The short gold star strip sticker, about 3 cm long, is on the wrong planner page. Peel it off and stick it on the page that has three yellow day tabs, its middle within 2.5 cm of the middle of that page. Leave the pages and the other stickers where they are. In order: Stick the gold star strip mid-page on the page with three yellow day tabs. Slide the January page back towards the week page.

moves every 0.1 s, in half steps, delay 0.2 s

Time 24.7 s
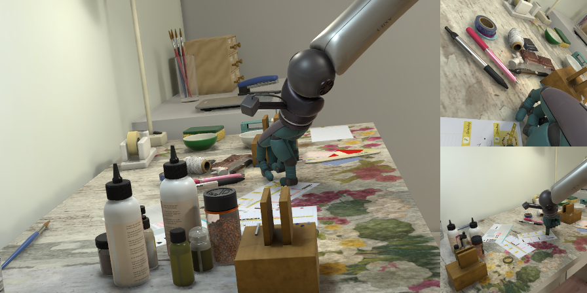C511 R516576531499600502458498591021t517522606i517572607m506543574r490540566l479539560e602471506

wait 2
Rt500501500i500499500
Rt500503500i500497499m500500498r500500498l500500498
Rt500504500i500496499m500500497r500500497l501500497
Rm500500497r500500497
Rt501504500i500498500m500500497r500500497l501501497
Rt501500500i500500501m500500503r500500502l500500502
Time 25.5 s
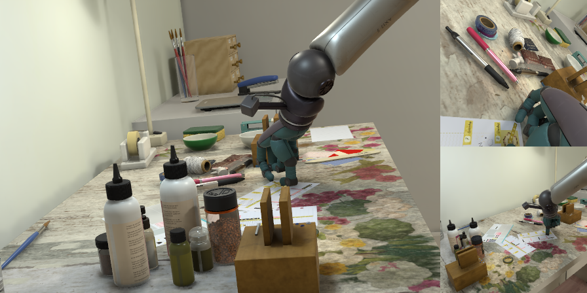C511 R516576530499600502458498591018t516523606i517569607m506544572r490540564l479539558e602471506

Rt501503500i500498500m500500501r500501501l500500501
Rt501501500i500499500m500500503r500500503l500500503
Rt501504500i501497499m500500499r500501499l500500499
Ri501497499m500500497r500500497l500500497
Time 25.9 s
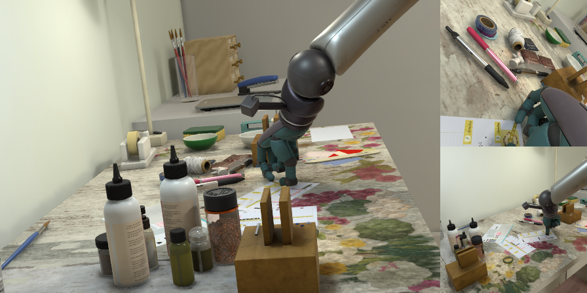C511 R516576530499600502458498591016t517524606i517567607m506543572r490540564l479539558e602471506

Rl501500497
Rt500501501i499503502m500500503r500500502l500500502
Ri499504502r500500502l500499503
Rt500500501i499503501r500500502l500500502
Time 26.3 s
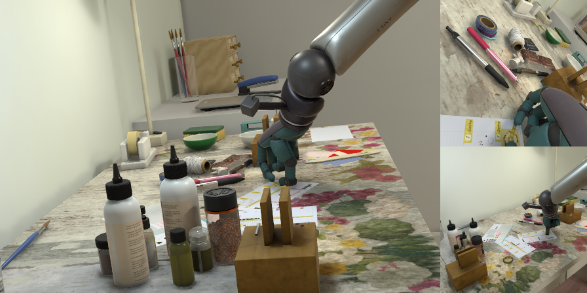C511 R516576530499600502458498591013t517526606i518564606m506543570r490540562l479539556e602471506

Rr500500502l500500502
Rt501499501
hold
Ri500501500
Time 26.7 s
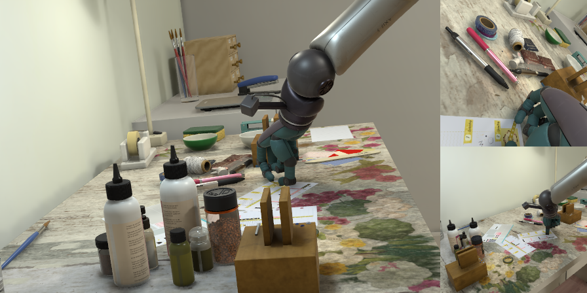C511 R516576530499600502458498591014t517527606i517568608m506543574r490540566l478539560e602471506

R502502500500502500500t500497500i499502500
R502498502496502498500i500502500
R500496502492500497500t500497501
R500494504t500497501
R500496504t500499500
